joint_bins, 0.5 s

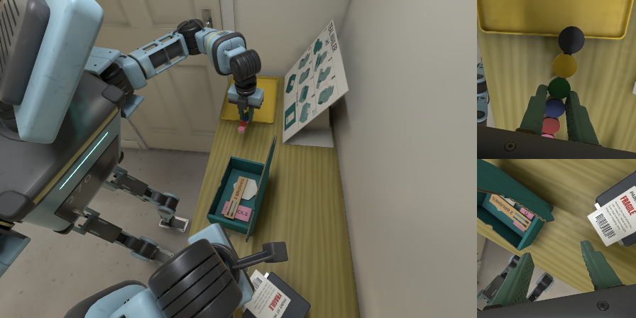R joints 132 26 -79 76 107 -92 8, 585 -92 228, 0 33 -95, 72 -66 -23, 58. L joints 121 71 -83 111 92 -96 128, 465 384 99, -1 0 -100, 100 -3 -1, 23. Torso joints 340. Base. Camera 641 -152 668, -21 51 -83, 95 31 -5

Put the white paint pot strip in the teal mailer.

128 128 128 128 128 128 128 133 159 66 93 114 140 143 178 49 128 128 128 128
